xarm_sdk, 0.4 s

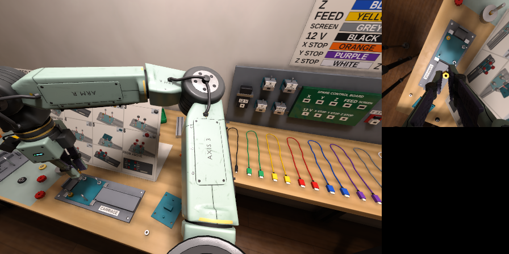R 390 398 154, 0 -1 -100, 88 47 0, 12. Base. Camera 238 21 522, 73 18 -65, 24 -97 0
arm.set_servo_cartesian([389.7, 397.8, 153.8, -179.9, 0.4, 117.8])
arm.set_gripper_position(83)
base.move(0.0, 0.0, 0.0)

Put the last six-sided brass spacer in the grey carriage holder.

arm.set_servo_cartesian([361.5, 412.2, 121.0, -180.1, -0.1, 119.1])
arm.set_gripper_position(51)
base.move(0.0, 0.1, 0.0)
